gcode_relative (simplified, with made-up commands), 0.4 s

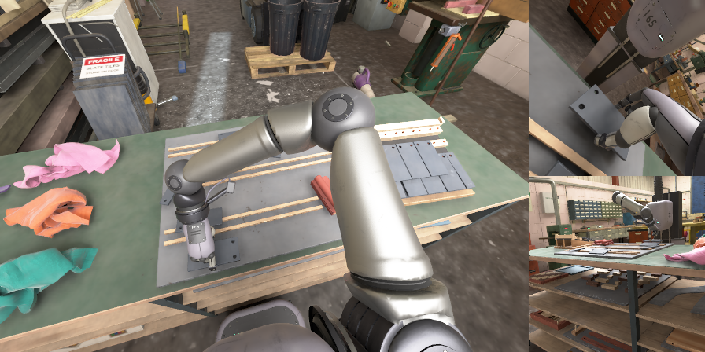R 293 64 862, 1 0 -100, -100 4 -1, 36, tips 13 5 105, 13 71 105, 5 38 53, -9 36 47. Base. Head -14 53. Camera 123 -19 1353, 59 -15 -80, -25 -97 0

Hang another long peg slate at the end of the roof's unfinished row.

G91 G1 X1.1 Y-2.5 Z6.3 A0.0 B0.1 C-2.5 S21.2
